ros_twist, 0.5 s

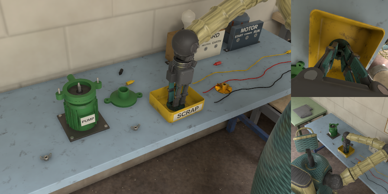R 555 -70 817, 1 0 -100, -93 37 -1, 20. Camera 108 717 1519, 47 -63 -62, -78 -63 5

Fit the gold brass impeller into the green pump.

twist: {linear: {x: 0.000, y: 0.001, z: 0.000}, angular: {x: 0.00, y: 0.00, z: 0.00}}
gripper: {position: 0.038}
